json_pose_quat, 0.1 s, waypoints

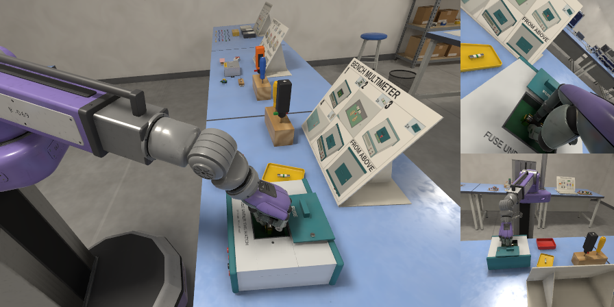R 605 -289 81, -7 1 -100, 98 -19 -7, 0, tips 16 40 122, 16 59 122, 6 35 83, -8 30 74, -17 31 65. Camera 485 -587 517, 13 78 -61, 97 -22 -7
{"arm": {"position": [0.605, -0.289, 0.081], "rotation": [0.029, -0.770, -0.637, 0.023], "gripper": 0.000, "thumb": [0.016, 0.040, 0.122], "index": [0.016, 0.059, 0.122], "middle": [0.006, 0.035, 0.083], "ring": [-0.008, 0.030, 0.074], "little": [-0.017, 0.031, 0.065]}}

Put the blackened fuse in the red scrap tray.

{"arm": {"position": [0.605, -0.288, 0.104], "thumb": [0.017, 0.060, 0.112], "index": [0.019, 0.044, 0.117], "middle": [0.006, 0.033, 0.079], "ring": [-0.008, 0.029, 0.069], "little": [-0.016, 0.030, 0.061]}}
